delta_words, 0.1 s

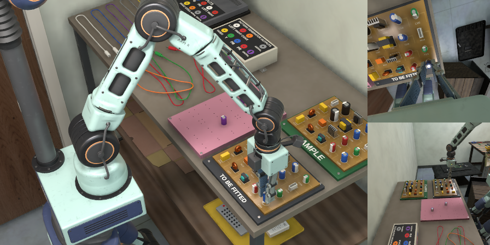R 126 1267 1063, 0 100 0, 52 0 -85, 17. Camera 1312, -5 68 73, 100 7 0

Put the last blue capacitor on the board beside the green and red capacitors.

R down 3 close 6
